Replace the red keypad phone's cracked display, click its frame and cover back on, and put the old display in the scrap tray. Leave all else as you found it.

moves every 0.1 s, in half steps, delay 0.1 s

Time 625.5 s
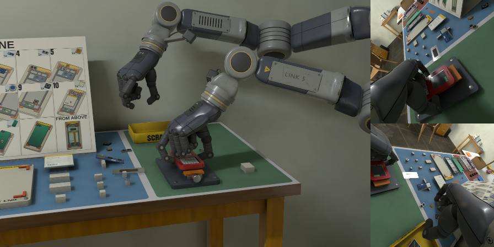C515 R472569543500600500435500424029t516516607i516577608m506543574r490540566l478539559e560534584 L500589498500600498597501525028t516482609i516423609m506455563r490457555l478458550e600559495

Lt500498500i500503500
Lt500501501i500499501
Lt500501503i500498504
Lt500502505i500497506
Lt499503507i500497507
Lt500503505m500500501r500500501
Lt500503502i500498502m500501505r500503503l500501501
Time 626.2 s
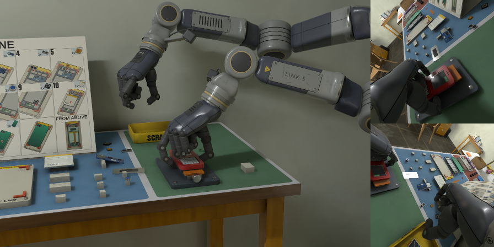C515 R472569543500600500435500424029t516516607i516577608m506543574r490540566l479539559e560534584 L500589498500600498597501525034t516486614i515419616m506455563r490457555l478458550e600559495

Lt500504501i500497500m500500506r500502506l501502505
L502496498m500500506r500501504l501503505
L502494498m500500506r500500506l501501506e499492506
L502486498t500502500m500501505
L502480498502498500500r500500504l500500503
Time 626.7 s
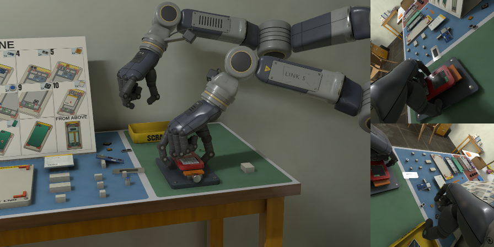C515 R472569543500600500435500424029t516516607i516577608m506543574r490540566l478539559e560534584 L500589498500600497597501525040t515491617i515415618m506456571r490460562l479461556e601558496

L502476498504498501500l500500502
L502480498
L502488498502500500500
L502494498
hold
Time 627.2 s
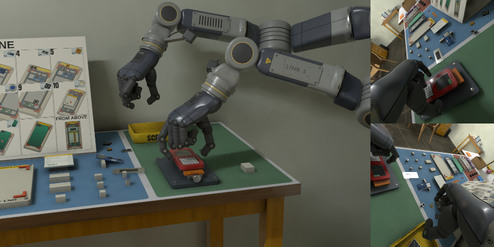C515 R472569543500600500435500424029t516516607i516577608m506543574r490540566l478539559e560534584 L500584498500600500597501526041t516492617i515415618m506457574r490460566l479461559e600557497

hold
Lt500493492i501508490
Lt501488489i501511490
Lt501489491i501510492
Lt501491496i501507498
Lt500499499i500502499
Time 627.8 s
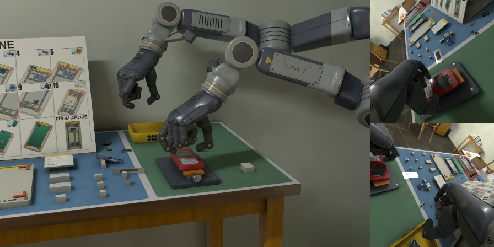C515 R472569543500600500435500424029t516516607i516577608m506543574r490540566l478539559e560534584 L500584498500600500597500526023t516480607i517427608m506457574r490460566l479461560e600556497

Lt500496499i500504499m500500498r500500498l500500498
Lt500499500i500501500m500500501r500500501l501500500
Lm500500501r500500501l500500501
Lt500499500i500502500m500500501r500500501l500500501
Lt501494498i501507498m500500497r500500497l500500498
L502504498t500499500i500500501m500499500r499500500l501500500
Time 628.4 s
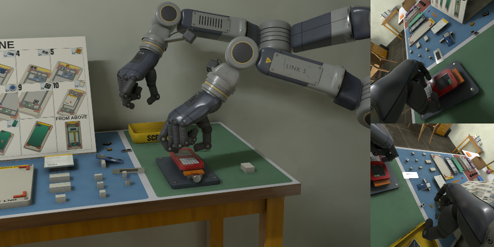C515 R472569543500600500435500424029t516516607i516577608m506543574r490540566l478539559e560534584 L500584498500600500597500526018t516476606i517431607m506457574r490460566l479461560e600556497

L502512498m500500501r500500501l500500501
L503518497500500498500i499496501l500500501
L501520496
L502522498i500499500
L502530498
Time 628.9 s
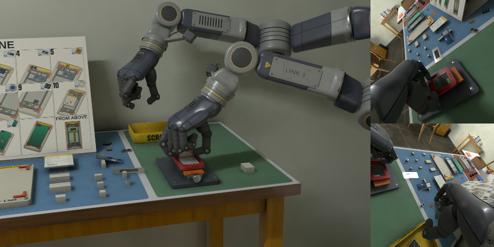C515 R472569543500600500435500424029t516516607i516577608m506543574r490540566l478539559e560534584 L500586498500600500597500526016t516475606i517432607m506457574r490460566l479461560e600557496

L502534498t501501501
Li499498502
Li499499503
Lt501499502i500500502
Lt501495500i500504500m500500497r500500498l500500498
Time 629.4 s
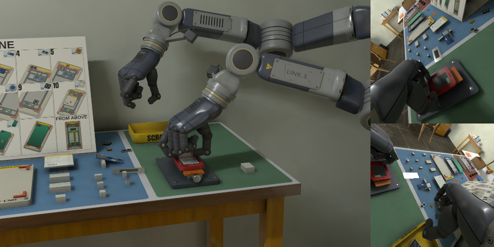C515 R473569543500600500435500424029t516516607i516577608m506543574r490540566l478539559e560534584 L500587498499600500596501526016t516475605i517431606m506457574r490460566l479461560e600558496

L502518498t501496501i500503501m500500498
L502496498t500503504i499496505m500500499r500500499l500500499
L505474497t498511507i498488508m500500502r500500501l500500501
L507454497t498515507i498485507r500500502
L518444492500502502500i499489504e501482515
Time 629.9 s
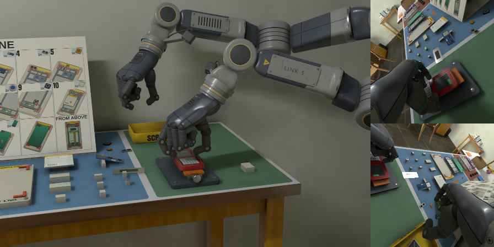C515 R472569543500600500435500424029t516516607i516577608m506543574r490540566l478539559e560534584 L500584498501600500596499526025t515481610i516424612m506457573r490460565l478461559e599557496

L535440479500506502500t499506502i499496501e513488517
L553452465500508500500
L570470454500510500500t500501501
L579484448500512500500t501500500
L581488449500514498500
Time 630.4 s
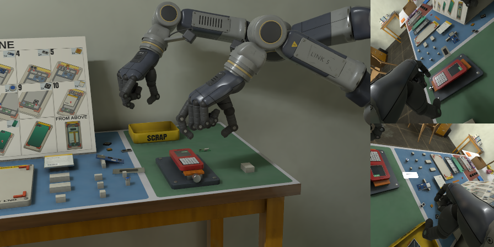C515 R472569543500600500435500424029t516516607i516577608m506543574r490540566l478539559e560534584 L513572490499600500598501519037t514489613i515417614m506457574r490460566l478461559e605558499

L577490450500512498500
L572490453500512500500
L560492460498510500500e521514497
L543494471498506498500
L526496483500504498500
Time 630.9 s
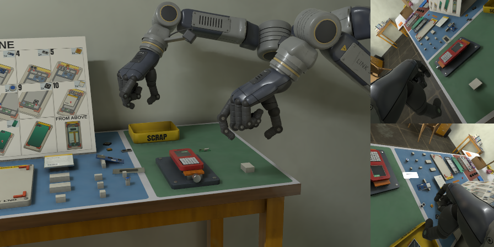C515 R472569543500600500435500424029t516516607i516577608m506543574r490540566l478539559e560534584 L532569478499600500600501509037t515489613i515417614m506457574r490460566l478461559e615565497

L512500492
hold
hold
L502498498
hold
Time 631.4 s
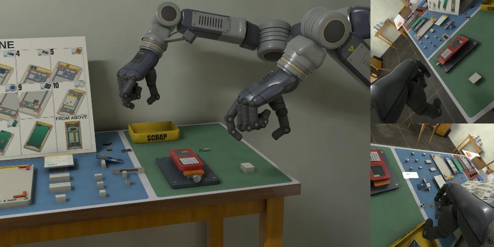C515 R472569543500600500435500424029t516516607i516577608m506543574r490540566l478539559e560534584 L534569476500600500600500508037t515489613i515417614m506457574r490460566l478461559e615566497

hold
hold
hold
hold
hold
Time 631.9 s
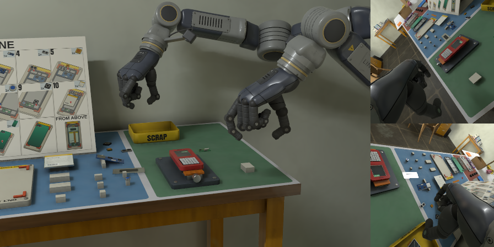C515 R472569543500600500435500424029t516516607i516577608m506543574r490540566l478539559e560534584 L534569476500600500600500508037t515489613i515417614m506457574r490460566l478461559e615566497

done
